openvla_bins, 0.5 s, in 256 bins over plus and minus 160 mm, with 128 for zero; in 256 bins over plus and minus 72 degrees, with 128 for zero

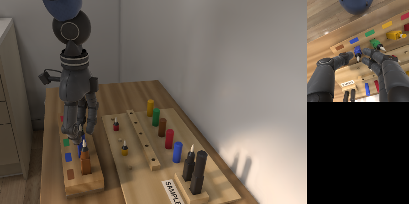R -185 75 676, -6 88 48, 14 -47 87, 24, tips 0 -24 177, 15 23 178, -15 23 178. Camera 517, 6 -88 -47

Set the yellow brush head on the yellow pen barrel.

148 83 113 130 99 112 40 128 128 128 128 128 128 128 128 128
